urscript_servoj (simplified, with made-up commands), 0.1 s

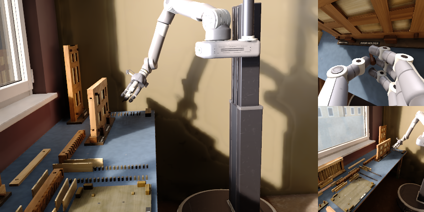R joints 60 66 16 100 57 40 -36, 570 -248 180, 57 43 -70, 14 -89 -44, 10, tips 0 -13 175, 30 4 176, 0 20 179, -30 5 176. Torso joints 982. Base. Camera 423 1704 529, -2 -98 -21, -100 3 -4
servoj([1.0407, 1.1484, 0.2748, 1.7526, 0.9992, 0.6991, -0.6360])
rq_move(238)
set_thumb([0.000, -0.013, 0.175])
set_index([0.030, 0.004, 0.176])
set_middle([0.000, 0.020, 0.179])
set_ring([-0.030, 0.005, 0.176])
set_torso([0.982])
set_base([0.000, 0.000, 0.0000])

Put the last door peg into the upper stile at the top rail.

servoj([1.1800, 1.1995, 0.4175, 1.7840, 1.1580, 0.6434, -0.8806])
rq_move(255)
set_thumb([0.000, -0.006, 0.172])
set_middle([0.000, 0.008, 0.175])
set_ring([-0.030, 0.005, 0.175])
set_base([0.000, 0.000, -0.0001])
